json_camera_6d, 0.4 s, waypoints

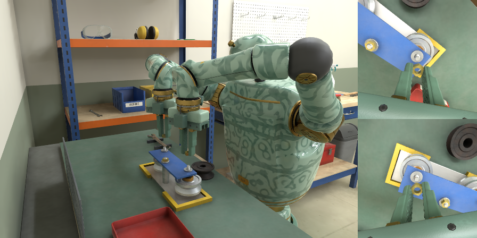R -49 49 911, 2 97 25, 88 10 -46, 16. L 26 90 762, 0 97 25, 78 15 -60, 16. Base. Camera 446, 0 -97 -26
{"right": {"position": [-0.049, 0.049, 0.911], "rotation": [0.472, -0.232, 0.851, 0.881, 0.099, -0.462], "gripper": 0.016}, "left": {"position": [0.026, 0.090, 0.762], "rotation": [0.624, -0.197, 0.756, 0.782, 0.154, -0.604], "gripper": 0.016}, "base": [0.000, 0.000, 0.000]}

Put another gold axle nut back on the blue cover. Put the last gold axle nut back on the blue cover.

{"right": {"position": [-0.049, 0.053, 0.912], "rotation": [0.472, -0.231, 0.851, 0.881, 0.100, -0.462], "gripper": 0.000}, "left": {"position": [0.026, 0.094, 0.763], "rotation": [0.625, -0.196, 0.756, 0.780, 0.157, -0.605], "gripper": 0.000}, "base": [0.000, 0.000, 0.000]}
